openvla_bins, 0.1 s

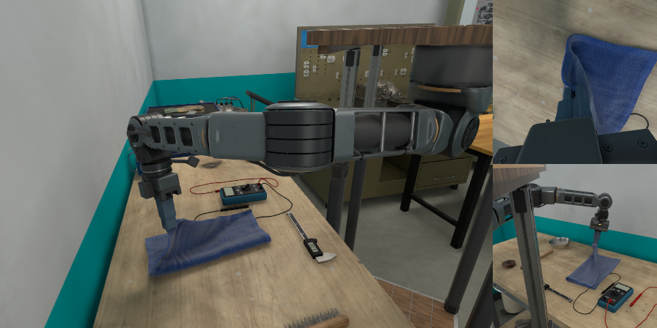R -183 140 696, 14 96 23, -66 -8 75, 4. Camera 530, -3 -91 -41

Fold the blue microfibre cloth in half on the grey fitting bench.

120 127 136 125 141 130 0
